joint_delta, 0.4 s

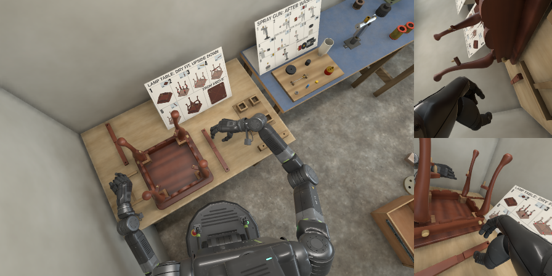R joints 51 23 -43 75 87 -66 -32, 532 -37 121, -15 35 -92, 46 85 25, 38, tips 15 20 124, 23 73 126, 6 73 125, -10 40 66, -21 39 60. L joints -18 12 31 118 55 -21 -103, 412 476 133, 69 69 -24, -73 64 -24, 20, tips 15 -22 124, 15 -72 125, 7 -43 74, -10 -41 66, -21 -39 59. Torso joints 296. Base. Camera 199 80 1181, 31 -5 -95, -17 -99 0

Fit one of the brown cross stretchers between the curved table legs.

R546452468415511430331502t500499500i500500500m500500500r500500500l500500500 L500500500500500500500501t500500500i500501500m500500500r500500500l500500499 B500500500
